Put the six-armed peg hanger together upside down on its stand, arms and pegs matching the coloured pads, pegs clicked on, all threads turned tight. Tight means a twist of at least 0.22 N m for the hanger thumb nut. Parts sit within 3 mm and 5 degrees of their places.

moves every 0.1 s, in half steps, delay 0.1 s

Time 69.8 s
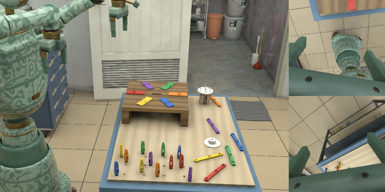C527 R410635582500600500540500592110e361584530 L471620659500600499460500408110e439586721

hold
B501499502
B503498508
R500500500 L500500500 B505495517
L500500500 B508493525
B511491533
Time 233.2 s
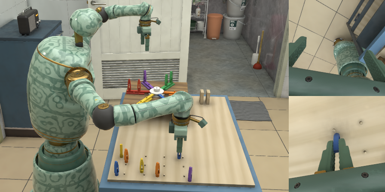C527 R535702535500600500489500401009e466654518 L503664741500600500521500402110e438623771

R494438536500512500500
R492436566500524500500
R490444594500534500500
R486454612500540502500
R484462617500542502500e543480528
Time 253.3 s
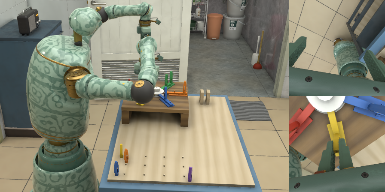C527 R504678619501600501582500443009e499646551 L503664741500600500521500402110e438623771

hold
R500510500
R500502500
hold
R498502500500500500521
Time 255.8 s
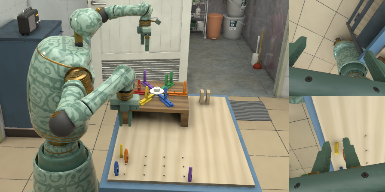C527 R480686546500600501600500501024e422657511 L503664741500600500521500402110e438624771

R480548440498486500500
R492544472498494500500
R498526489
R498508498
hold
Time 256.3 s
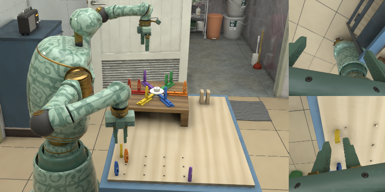C527 R477695538500600500600500507024e412658513 L503664741500600500521500402110e438624771

hold
R500522498e500512502
R503544497500498500500e493518503
R500542498e497514503
R500526500e496510501
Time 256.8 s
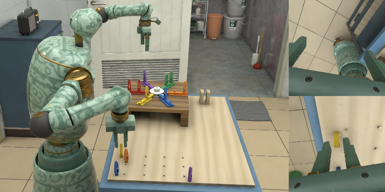C527 R477702537500600500600500508024e411661513 L503664741500600500521500402110e438624771

R498512500
hold
hold
R500498500500500500476
hold
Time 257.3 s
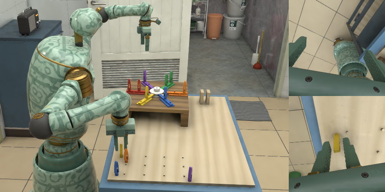C527 R477704537500600500600500508010e411661513 L503664741500600500521500402110e438624771

hold
hold
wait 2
R501476504500502500500
R503450515500504500500
R510440545500512500500
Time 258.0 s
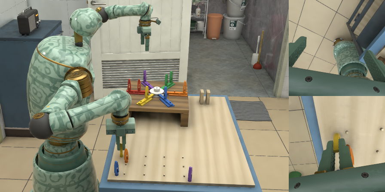C527 R478700538500600500600500507009e412660513 L503664741500600500521500402110e438624771

R520442578500522502500e589492485
R529446603500528502500e624492486
R532450616500530500500e644484497
R531452619500532500500
R531454621502534500500
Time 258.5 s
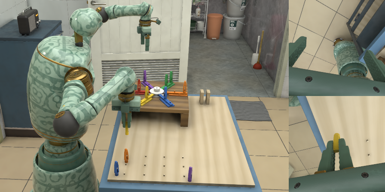C527 R484686562500600499599500485009e445655512 L503664741500600500521500402110e438624771

R533454622502534500500
R533454622502534500500
R533452622500534498500e632446580
R531456618500532498500
R527468602502528498500
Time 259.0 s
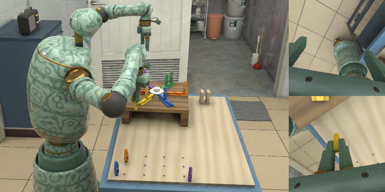C527 R493673594500600499589500455009e482641531 L503664741500600500521500402110e438623771

R521486582502522500500
R513508552502514500500
R507524526
R502520509500502498500
R500506502500502498500
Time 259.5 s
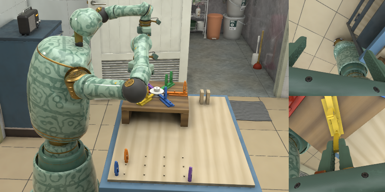C527 R498674610500600500582500443009e492641542 L503664741500600500521500402110e438624771

R498500500
hold
hold
hold
R500502500
R500506500
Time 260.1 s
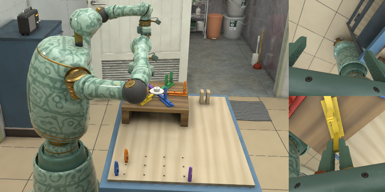C527 R498674610500600500582500442009e492641541 L503664741500600500521500402110e438624771

R498512498
R498516498
R500522500
R500526500
R500524500
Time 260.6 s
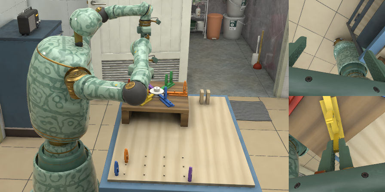C527 R497678609500600500582500442009e492643541 L503664741500600500521500402110e438624771

R500516500500498500500
hold
hold
R500508500
R500502500
R500500500
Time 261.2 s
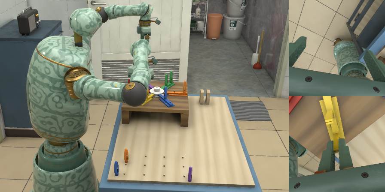C527 R497678609501600500582500443009e492643541 L503664741500600500521500402110e438624771

R500500500500500500521
hold
hold
hold
R498496500
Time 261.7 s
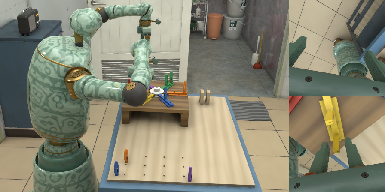C527 R498678610500600500582500443030e492643541 L503664741500600500521500402110e438624771

R498474500
R499450496
R496446481500502500500
R490456461500506500500
R485482429500510500500
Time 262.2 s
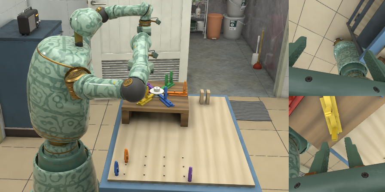C527 R497668605500600500581500441030e488638538 L503664741500600500521500402110e438624771

R481508402500512500500
R478524385500514500500
R476532378500516500494
R476536376498516502500
R476536376498516502500
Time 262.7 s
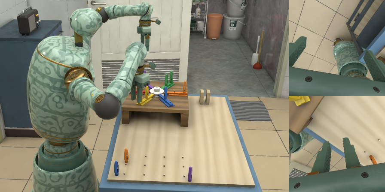C527 R491674575500600501572500431024e461648517 L503664741500600500521500402110e438624771

R476536378498516500500
R476536378500516500500
R476536378500516500500e370518488 Le500500500
R478538378498516500500e373490499
R479544389496516499500e394482507
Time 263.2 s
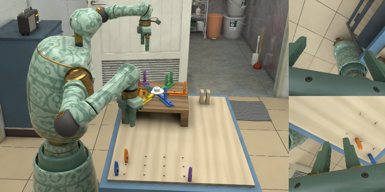C527 R485684543500600502561501421024e426656510 L503664741500600500521500402110e438624771

R483550408496512499500e424496510
R490550443498508500500e453508508
R496544472498504500500e476510505
R498526491e491506502
Re500506500
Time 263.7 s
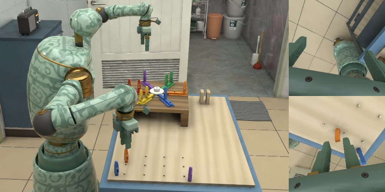C527 R483695529500600500556500417024e415657512 L503664741500600500521500402110e438624771

hold
hold
R500522498
R500542498500498500500
R498540498
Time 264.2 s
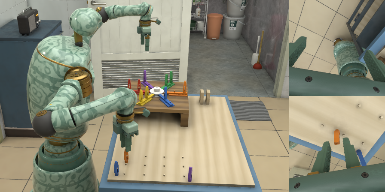C527 R483700529500600500557500418024e414659512 L503664741500600500521500402110e438623771

R498526500
R498514502
hold
R500500500
R500498500500500500476
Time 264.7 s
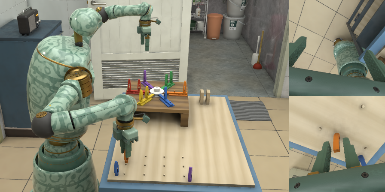C527 R482704529500600500557500418024e413660512 L503664741500600500521500402110e438623771

hold
hold
hold
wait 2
R501474504
R507450514500502500500
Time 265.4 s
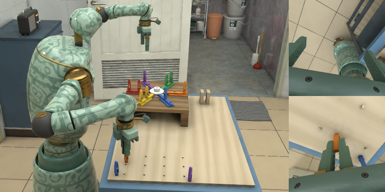C527 R483703529500600500557500418009e414659512 L503664741500600500521500402110e438623771

R522440542500508500500e549490490
R536440569500514500500e582492489
R548444590500516500500e606492491
R553448602500518502500
R554448606500520500500
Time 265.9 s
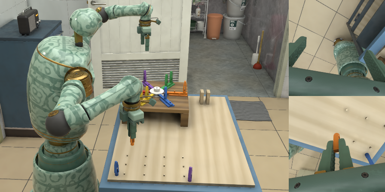C527 R491688545500600500548499412009e437655510 L503664741500600500521500402110e438623771

R556450609502520500500
R556450609502520500500
R556450607500520500500
R556450607500520498500
R556450609500520498500
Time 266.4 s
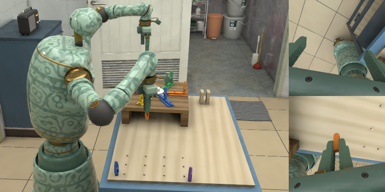C527 R507674574499600499531500405009e473647523 L503664741500600500521500402110e438623771

R554452608500520498500e593448580
R556452607500520498500e579442587
R556450607502520498500e568444591
R556454607502520498500e562450600
R558464609500522498500e556460607
